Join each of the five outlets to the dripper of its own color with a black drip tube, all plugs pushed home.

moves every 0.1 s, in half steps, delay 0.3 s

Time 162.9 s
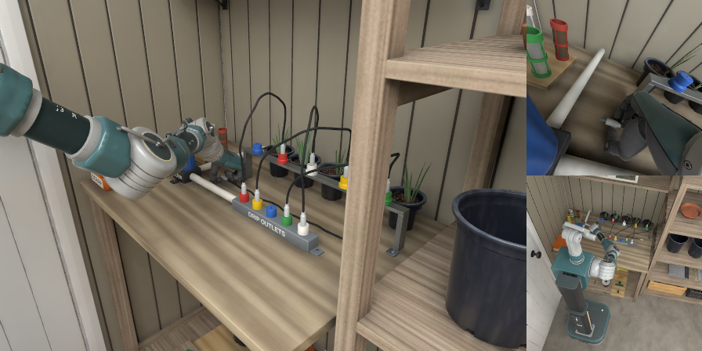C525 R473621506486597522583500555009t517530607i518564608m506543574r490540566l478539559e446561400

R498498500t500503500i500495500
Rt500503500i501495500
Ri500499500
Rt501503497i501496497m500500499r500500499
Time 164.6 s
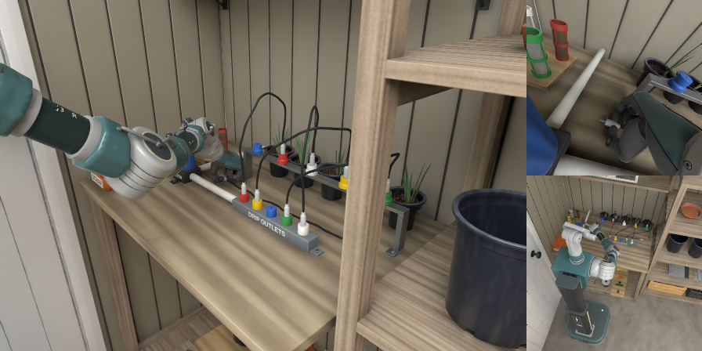C525 R473620506486597522583500555000t518535606i520555608m506543566r490540559l478541553e446561400

R498484498t505530477
R498468500i507472475
R498440500r499501499
R494408503497500496500m500500499
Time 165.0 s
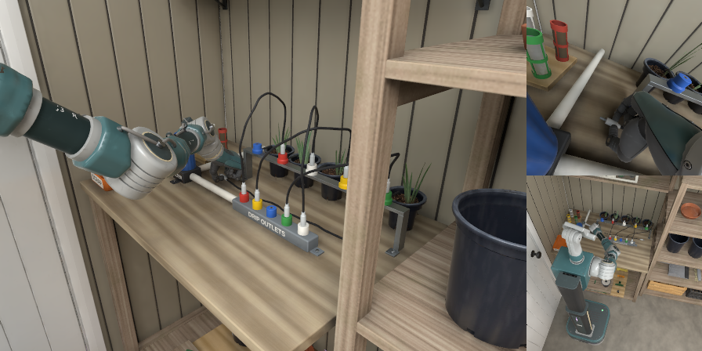C525 R473620506486597522583500555000t518536605i519556608m506544564r490542556l478541551e447561400

R487382506491500493500
R479370509484500490500e520444535
R474366514480498489500e520426548
R474366514478498487500e525398555
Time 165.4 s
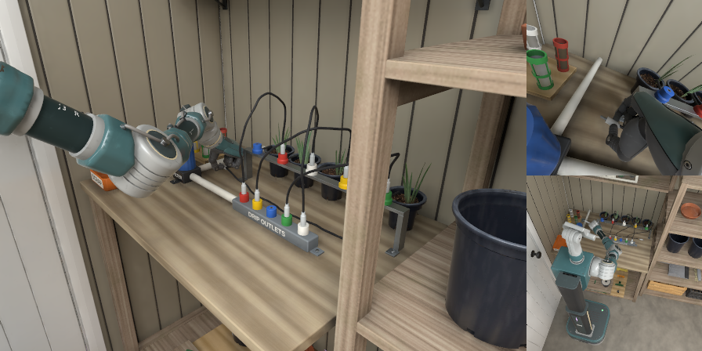C525 R473608506487597521583499555000t519537605i519556608m506545563r490543556l478542551e450559399

R472366517477498485500e525372557
R474366514477500483500e517350558
R470368513477500483500e499344557
R469366509475500486500e480346550
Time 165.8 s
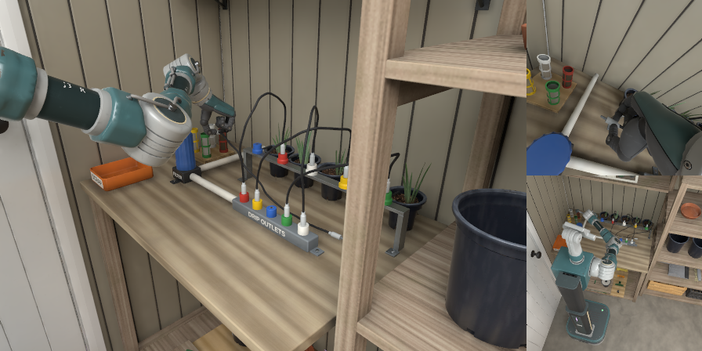C525 R469582508494599509583500556000t519537605i519556608m506545562r490543556l478542551e454545407

R464368504475498484500
R456372493475496482500e453374536
R446380478473494482500e452388528
R439384463473492480500e457398513
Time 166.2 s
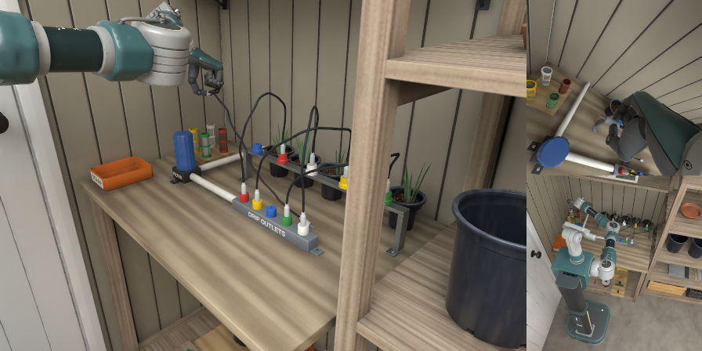C525 R464555510505600493583499555000t519537605i519556608m506545562r490543556l478542551e455514418

R428402445473488482500e470418503
R424418429475486480500e482418487
R419440414475486480500e488422478
R416458404477484481500t504528478i508471473e489420471
